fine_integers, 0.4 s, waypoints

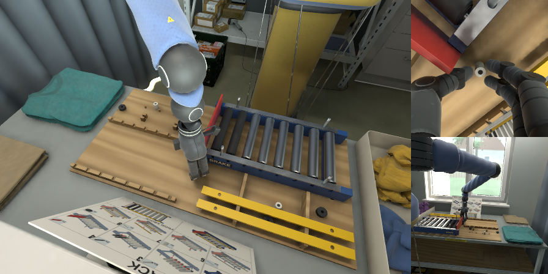R 802 -338 51, 4 3 -100, 81 58 5, 19, tips 0 -22 176, 15 20 178, -15 20 178. Base. Camera 1105 -225 653, -57 -14 -81, -24 97 0
80223,-33751,5119,14201,27718,690,1893,0,-2177,17621,1517,1966,17810,-1517,1964,17787,0,0,0

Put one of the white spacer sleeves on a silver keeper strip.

80218,-33736,4343,14184,27688,710,1762,0,-2032,17620,1517,1776,17811,-1517,1777,17790,1,-2,-1
